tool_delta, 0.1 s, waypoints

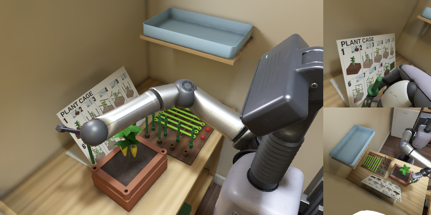R -238 614 555, -46 88 10, 22 0 98, 2, tips 12 27 104, 14 45 106, 5 37 58, -9 31 53. Base. Camera 1657, 1 65 76, 100 -1 0

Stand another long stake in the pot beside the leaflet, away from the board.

R494502513500500500498t501510497i501491496m500500500r500500500 B500500500
